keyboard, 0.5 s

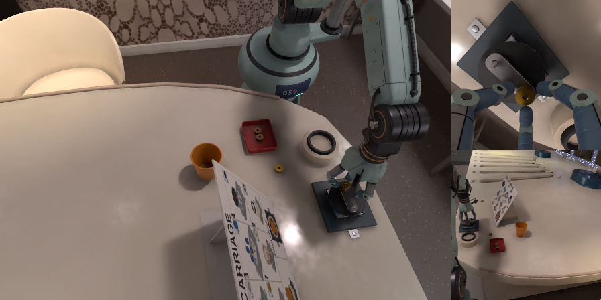R 314 657 317, 0 100 -1, -45 1 89, 33, tips 0 -25 147, 21 12 146, -21 12 146. Base. Camera 723, 0 84 54, 100 -1 0

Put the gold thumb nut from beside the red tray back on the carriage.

> a7 r22 w4 q6 z7 thumb 0 -3 0 index 2 2 0 middle -3 2 0
